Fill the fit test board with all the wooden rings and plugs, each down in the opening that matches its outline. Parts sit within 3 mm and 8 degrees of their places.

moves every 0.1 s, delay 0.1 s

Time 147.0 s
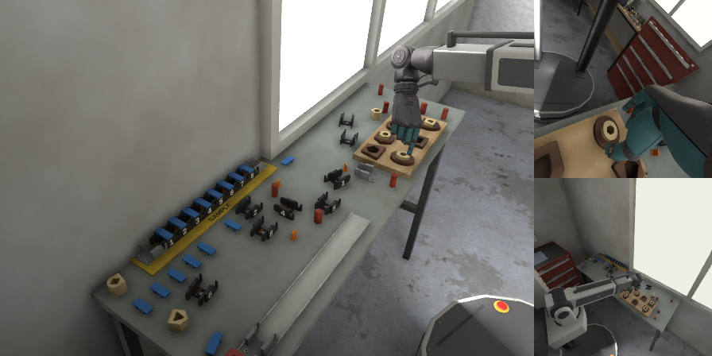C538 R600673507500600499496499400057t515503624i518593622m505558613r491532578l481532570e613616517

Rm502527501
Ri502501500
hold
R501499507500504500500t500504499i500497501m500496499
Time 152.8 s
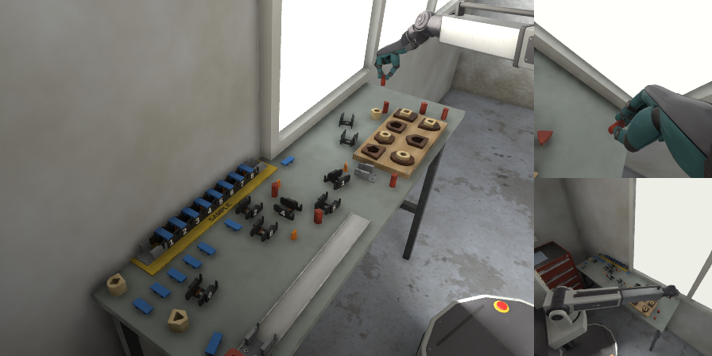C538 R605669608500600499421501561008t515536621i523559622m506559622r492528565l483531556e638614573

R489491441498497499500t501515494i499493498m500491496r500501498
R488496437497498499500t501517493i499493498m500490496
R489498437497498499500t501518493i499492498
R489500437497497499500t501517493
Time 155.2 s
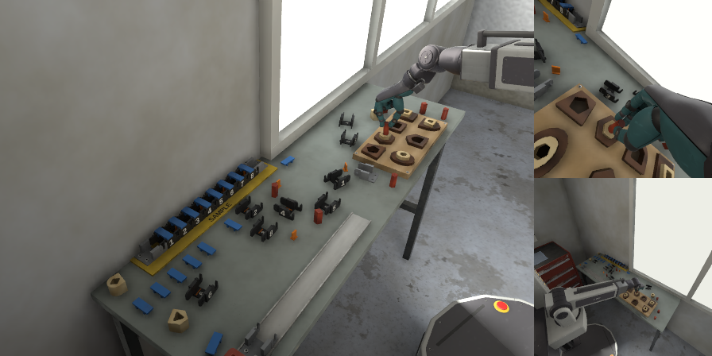C538 R592673534508599490414512550008t515536621i524559622m506559623r492529564l483531556e628613510

R500501501503500503500
R503502499506500507500
R504505497506500508500t501510496m500493497
R504508498505500506500
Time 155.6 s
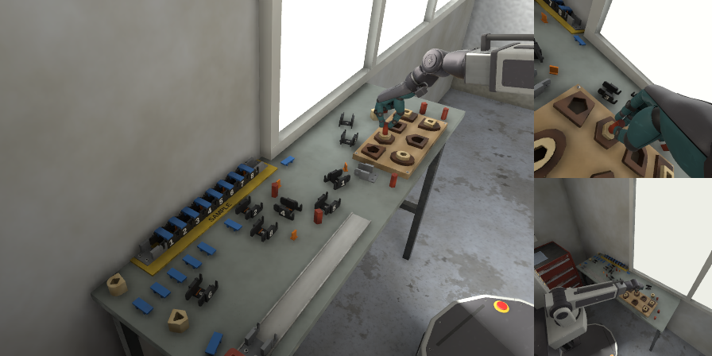C538 R592674534501600495414504550008t515536621i524559622m506559623r492529564l483531556e630614508

R502511499503500503500
R501513500
R500509500
hold
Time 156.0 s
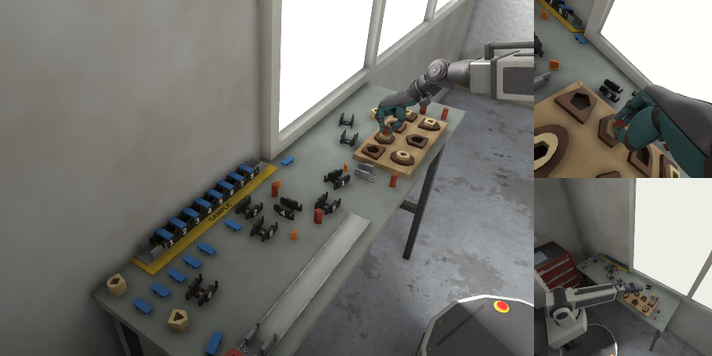C538 R593679534498600499414498550008t515536621i524559622m506559623r492529564l483531556e633619505

hold
hold
Rt500505498i499498499m500496498r500500499
R500499501t500501500i500499500m500501500r500499500
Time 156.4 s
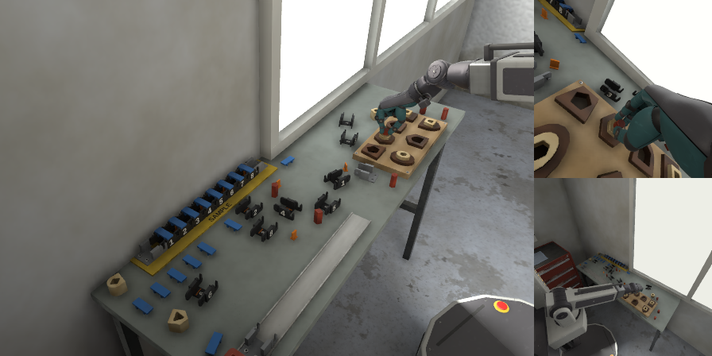C538 R593679534498600499414498550008t515536621i524559622m506559623r492529564l483531556e633620505

Rt500499500i500501500r499500500
Rm500501500r500501500
Rt500499500i500501500r500501500
Rt500499500i500501500m500501500r500500499
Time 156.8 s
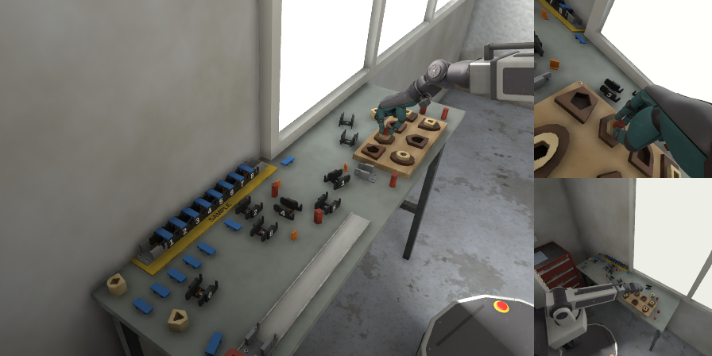C538 R593679534498600499414498550011t515534622i524561623m506561623r492529565l483531556e633620505

Rt500495500i500505500m500505500r500499500
Rt500494500i500506500m500507500r500500505l499500502
Rm500505500r500499506l500500505
Rr499502509l499500509
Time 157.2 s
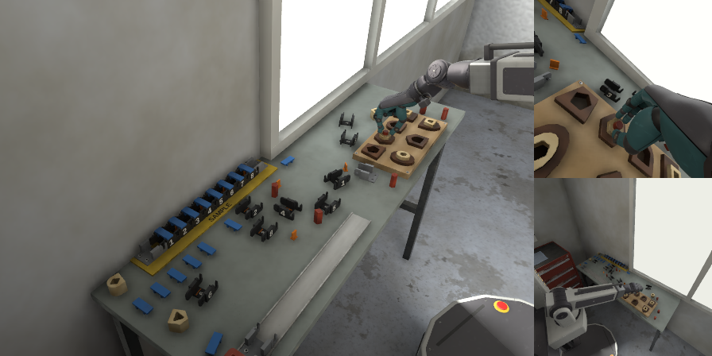C538 R593679534498600499414498550021t515529622i524566623m506566623r492529568l483531557e633620505

R500499502500501500500i500501500m500501500r499502508l499501507
R500493506500504500500t500495500i500504500m500504500l499501509
R500487511500508500500t500492500i500508500m500508500r500501503
R501486518500514500500t500490500i500510500m500509500
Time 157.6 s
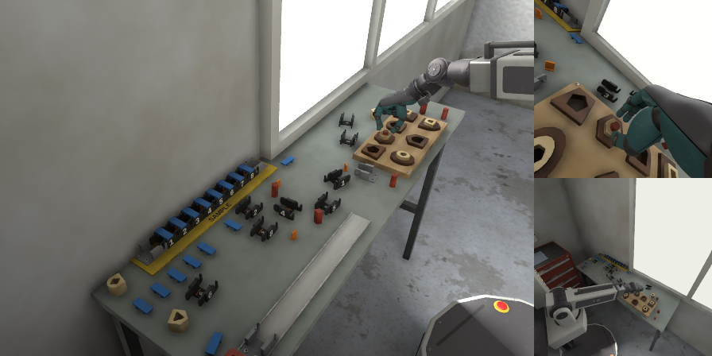C538 R593677535498600499416498554028t515526622i524569623m506569623r491531577l482532568e633619505

R501489525500520500500
R501493530500524499500
R500496532500525499500
R500498534501526499500
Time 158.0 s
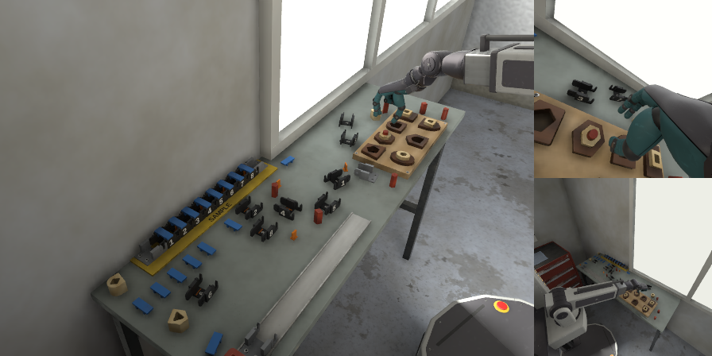C538 R593672546498600499435499576044t515518622i524578623m506577623r492531578l482532570e630615508

R501500535501527499500
R501501536500528499500
R501502536500529499500
R501503534500527499500
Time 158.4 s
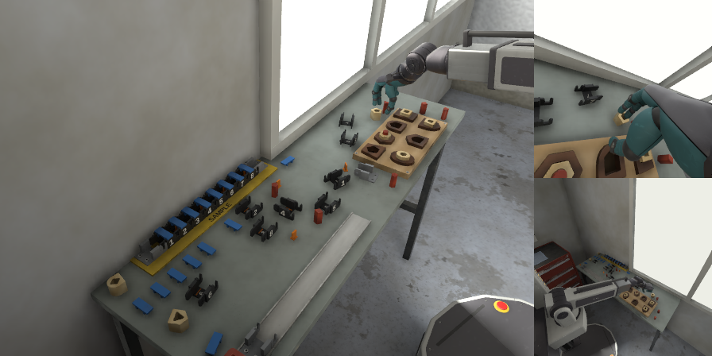C538 R593672560499600499470500595045t515518622i524578623m506577623r492531578l482532570e622615515

R501504530500524499500
R501506524500519499500
R501507518500514499500
R501505510
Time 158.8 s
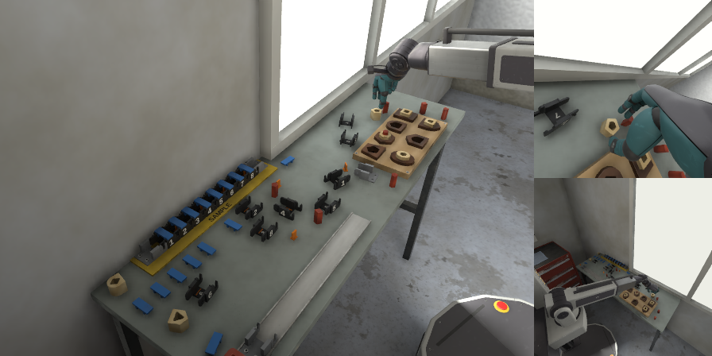C538 R593674572499600499501501600045t515518622i524578623m506577623r492531578l482532570e613616524

hold
hold
hold
R500512501501501500500t500502500i500498500m500498500
R499522502t500506500i500495500m500495500
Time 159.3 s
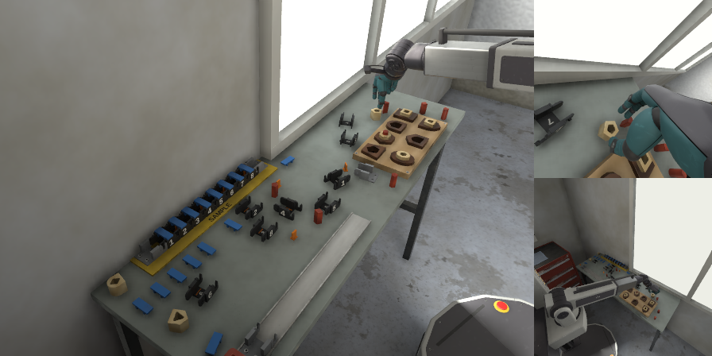C538 R594675573500600499505501600045t515518622i524578623m506577623r492531578l482532570e611618527

R499524502t500509500i500492500m500491500
R500520501t500509500i500490500m500495500
R500512500t500503500i500497500m500495500
Rt500499500i500497500m500496500
